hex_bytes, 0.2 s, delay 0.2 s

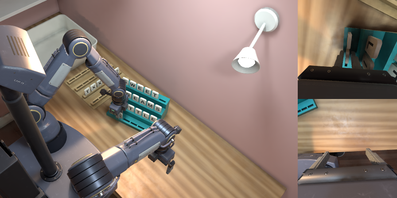R 97 1061 488, 0 100 0, 75 0 -67, 110. L -75 1292 854, 0 100 0, 47 0 89, 21. Base. Camera 1342, 5 80 60, 100 -6 0

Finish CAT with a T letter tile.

80080080080080080000080C80475D800800800CEF800800800
